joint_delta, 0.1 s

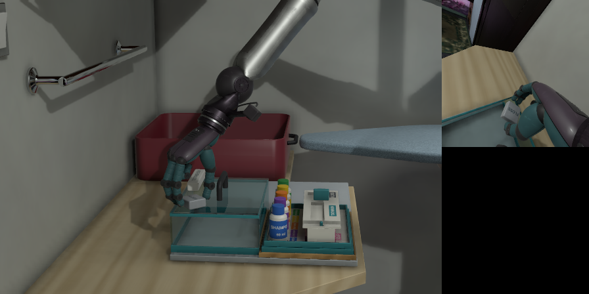R joints -4 77 36 74 -41 9 -14, 588 339 120, 0 0 -100, 51 86 0, 48, tips 15 16 124, 24 79 125, 7 79 125, -10 40 66, -22 39 60. Torso joints 857. Base. Camera -86 1557 541, 44 -87 -23, -90 -44 -2

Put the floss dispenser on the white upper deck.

R500503500497499500499490t500505500i500495500m500495500r500501500l501500500 B500500500
